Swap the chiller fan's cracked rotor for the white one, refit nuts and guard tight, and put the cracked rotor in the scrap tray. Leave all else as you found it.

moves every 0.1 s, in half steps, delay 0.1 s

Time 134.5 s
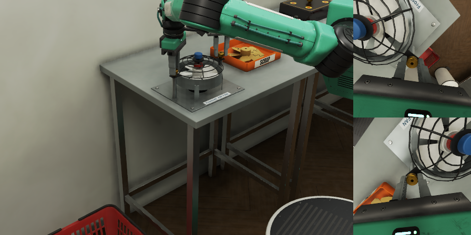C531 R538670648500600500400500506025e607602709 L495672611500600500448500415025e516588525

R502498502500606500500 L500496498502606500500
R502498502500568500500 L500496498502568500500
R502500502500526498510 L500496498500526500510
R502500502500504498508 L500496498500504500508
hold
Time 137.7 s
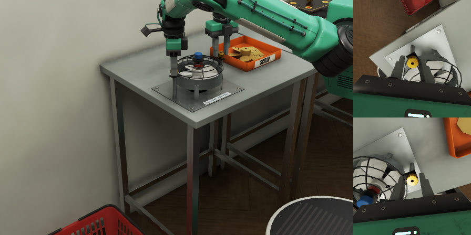C531 R538671648500600500577500564033e606615711 L495672611500600500480500598033e520576531

R502498500500474500500 L502498502500474500500
hold
R504498499500500500467 L504498499500500500467
R504498499
hold
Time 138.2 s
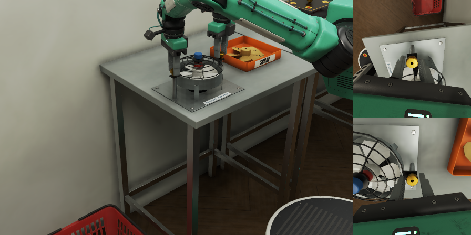C531 R538671648500600500562500578025e606615711 L495672611500600500460500592025e520575531

hold
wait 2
R502498502500548500500 L502498500500548500500
R502498502500594500500 L502498500500594500500
R502498502500612500500e500488498 L502498500500612502500
R502498502500614500500 L502496500500612502500
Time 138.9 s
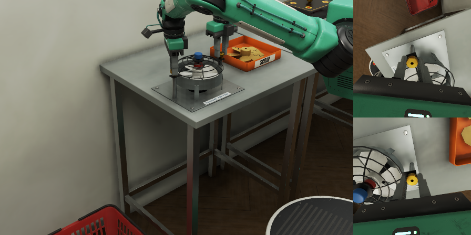C531 R538671648500600500589500545025e606613711 L495672611500600500503500600025e519579529

R502498500500616500500 L502496500502614500500
R502498502502616500500 L502496500502614500500
R502498502502614500500 L502496500502614500500
R502498502500614500500 L502496500502614500500e489530492
R502498502500614500500 L502496498500614500500
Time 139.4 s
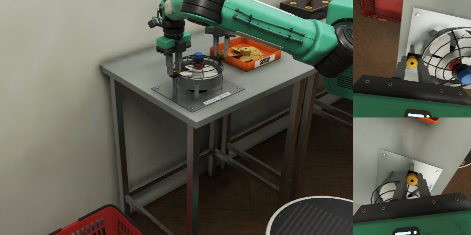C531 R538671648500600500584500446025e606611711 L495672611500600500588500548025e516585526

R502498502500616500500 L502496498500614500500
R502498502500616500500 L502496498502614500500e498504502
R502498502502614500500 L502496498502614500500
R502498502500614500500 L502496498500614500500
R502498502500616500500 L502496498500614500500e499496508
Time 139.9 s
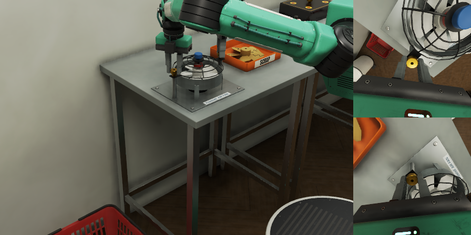C531 R538671648500600500495500400025e606608710 L495672611500600500585500448025e516588524

R502498502500614500500 L502496498500614500500
R502498502500614500500 L502496498500614502500
R502498502500614500500e499480492 L502496498500614502500e499500506
R502498502502614500500 L502496498500614502500e501492508
R502498502502614500500 L502496498500614502500
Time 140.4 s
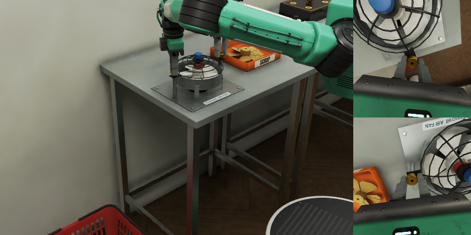C531 R538671648500600500411500454025e607603709 L495672611500600500498500400025e516587525

R502498502500616500500 L502496498500614500500
R502498502500616500500 L502496498502614500500
R502498502500606498500 L502496498502606500500
R502498502502568498500 L502496498500568500500
R502498502502526500510 L502496498500526500510
